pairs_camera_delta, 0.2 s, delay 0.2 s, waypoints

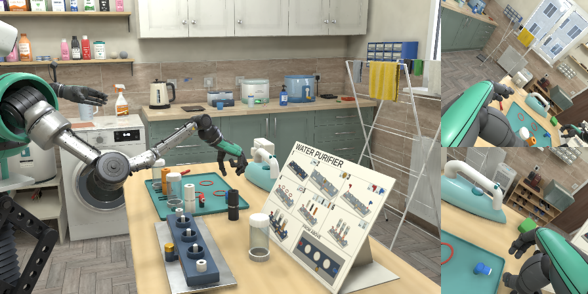R 38 86 1422, 2 93 35, 97 -10 20, 32, tips 15 23 124, 24 70 125, 6 70 126, -10 40 66, -22 39 60. L -526 -206 1694, 80 38 -47, -55 14 -82, 96, tips 15 12 123, 21 -106 124, 4 -106 125, -13 -107 122, -28 -104 102. Base. Camera 570, -2 -97 -24

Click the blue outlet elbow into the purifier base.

R: position x=-5 y=+33 z=+43 rotation rx=-5.5 ry=-4.0 rz=-1.6 grip=-1 thumb thumb_x=+0 thumb_y=+0 thumb_z=+0 index index_x=+1 index_y=+0 index_z=+0 middle middle_x=+0 middle_y=+0 middle_z=+0 ring ring_x=+0 ring_y=+0 ring_z=-1 little little_x=+1 little_y=+0 little_z=+0 | L: position x=+1 y=-1 z=+0 rotation rx=+0.1 ry=-0.1 rz=+0.0 | base forward=+0 left=+0 turn_left=+0.0
